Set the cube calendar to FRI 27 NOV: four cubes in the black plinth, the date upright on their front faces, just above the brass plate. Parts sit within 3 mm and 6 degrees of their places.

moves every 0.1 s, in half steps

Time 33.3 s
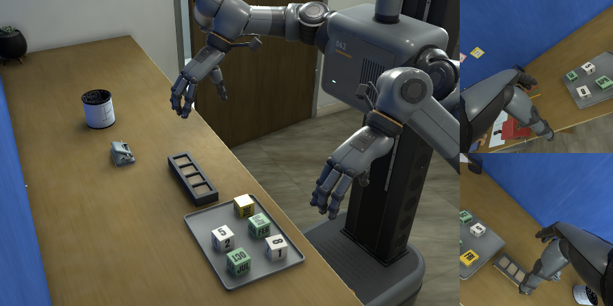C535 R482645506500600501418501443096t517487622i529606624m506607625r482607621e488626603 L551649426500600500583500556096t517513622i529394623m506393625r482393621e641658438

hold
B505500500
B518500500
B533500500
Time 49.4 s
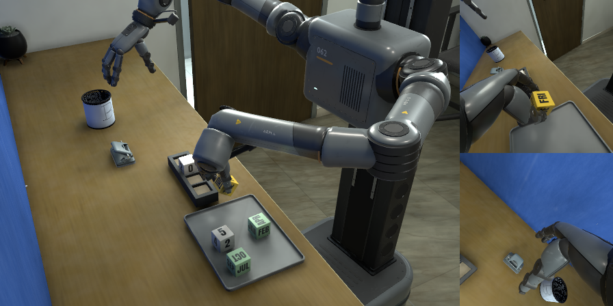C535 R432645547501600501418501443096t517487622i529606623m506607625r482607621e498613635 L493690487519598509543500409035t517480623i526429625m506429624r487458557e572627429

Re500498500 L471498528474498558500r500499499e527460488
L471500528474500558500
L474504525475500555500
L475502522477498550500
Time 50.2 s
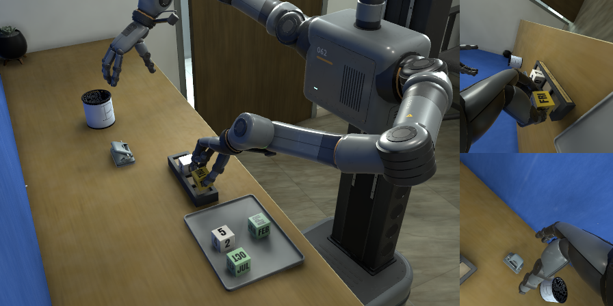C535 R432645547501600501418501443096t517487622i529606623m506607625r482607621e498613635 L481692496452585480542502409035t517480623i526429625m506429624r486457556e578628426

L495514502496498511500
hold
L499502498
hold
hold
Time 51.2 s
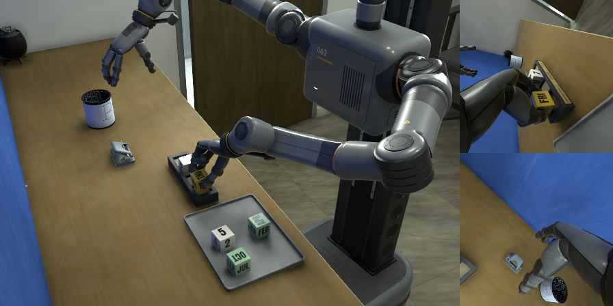C535 R432645547500600501418501443096t517487622i529606623m506607625r482607621e498612635 L480694497451585480541503409035t517480624i526429625m506429624r486457556e578632426

L500508500
L499506498
L497504499
L497506499499500503500
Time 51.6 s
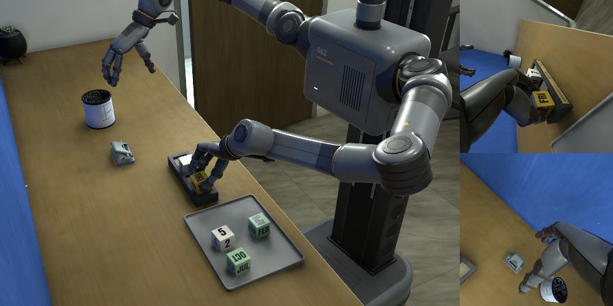C535 R433645547500600501418501443096t517487622i529606623m506607625r482607621e498613635 L480696497451585481541503409035t517480624i526429625m506429624r486457556e577633426

L502508499495500509500
L504512500493500514500
L504512500493500514500
L504512500492500512500
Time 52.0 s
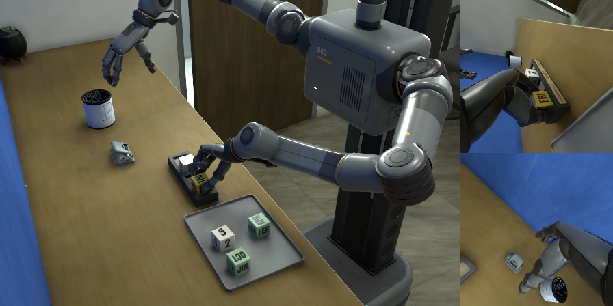C535 R433645547500600501418501443096t517487622i529606623m506607625r482607621e498613635 L481698497444580478541503409035t517480624i526429625m506429624r486457556e580640426

L504508500495500509500
hold
hold
hold
L499502498t501486497i499508498m500507498
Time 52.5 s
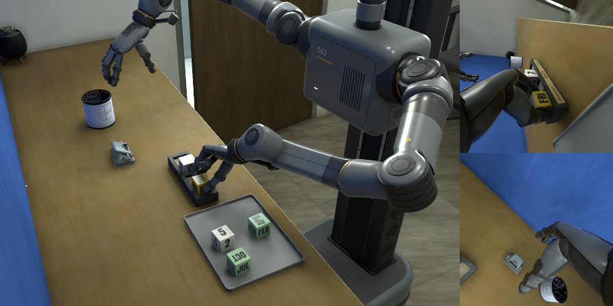C535 R433645547500600501418501443096t517487622i529606623m506607625r482607621e498613635 L481698498441577476541503409035t516480623i526429625m506429624r486457556e581643426

L499500498t500495499i500503499m500502499
L499498498t500501500i500499500m500499500
L499494498t500501500i500499500m500499500
L500486500497500499500t500502500i500498500m500498500
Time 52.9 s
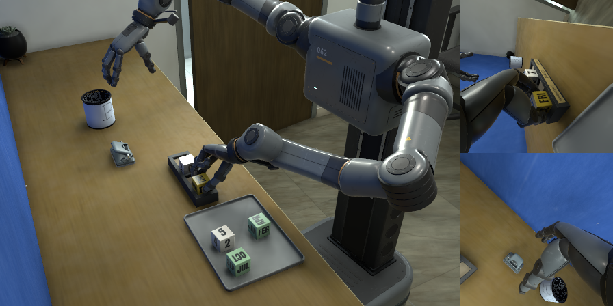C535 R432645547500600501418501443096t517487622i529606623m506607625r482607621e498613635 L481698497441577476541503409038t517482624i526428625m506427624r486457556e581643426

L501476502495500498500t500502500i500498500m500498500
L502458499497500497500t500505500i501493500m500494500r500501502
L502446490502500495500t500509500i501489500m500490500r500501505
L507454468507498486500t500507500i501491500r500502506
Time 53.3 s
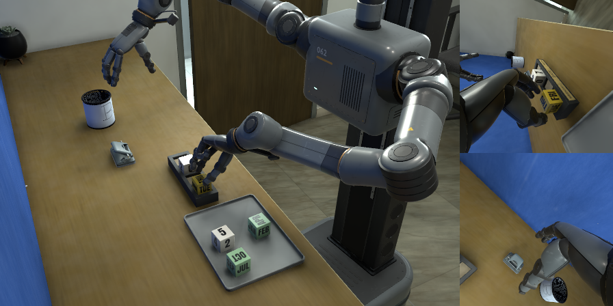C535 R432645547500600501418501443096t517487622i529606623m506607625r482607621e498613635 L481689496443578475541500409049t516487624i526421625m506421624r487458558e580634425

L514474443509496476500r500502506
L520488427513494470500t500501500r500501505
L520494418516494468500r500500504
L522496409519492465500e527452497
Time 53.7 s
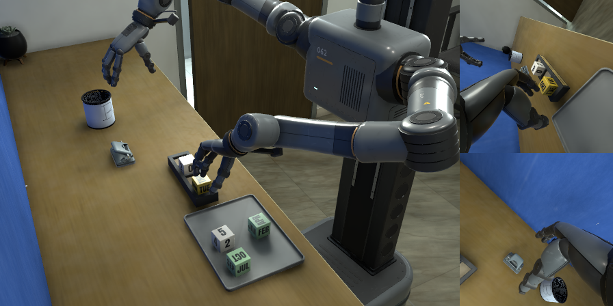C535 R433645547500600501418501443096t517487622i529606623m506607625r482607621e498613635 L485686481461590480544500410058t516491623i527416625m506416624r487460565e586616423

L523500402520492462500e522492495
L527514400523492459500e517510494
L526532403524494461500
L521540416520494467500
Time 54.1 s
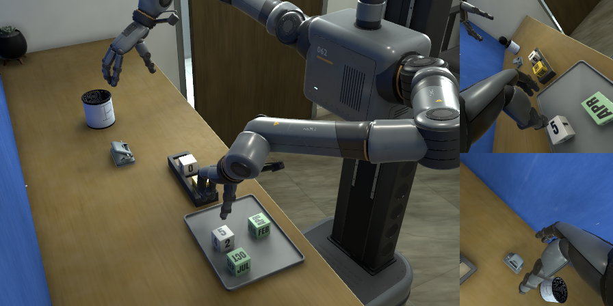C535 R433645547500600501418501443096t517487622i529606623m506607625r482607621e498612635 L491689460488599493550500413058t516491623i527416625m506416624r487460566e590617422

L515536441513496476500
L509524467507498486500
hold
L501502497501500497500
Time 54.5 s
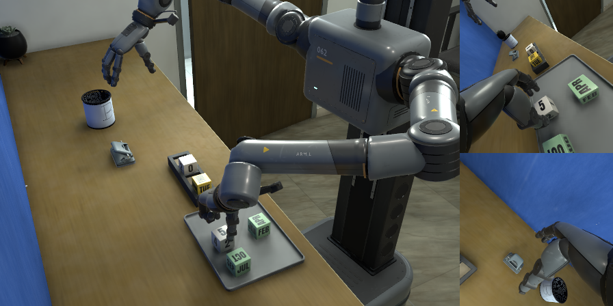C535 R432645547500600501418501443096t517487622i529606623m506607625r482607621e498612635 L493695452500600500552500414058t516491623i527416625m506416624r487460566e588622422

hold
hold
L500510500498498501500t500495500i500505500m500505500
L500520500
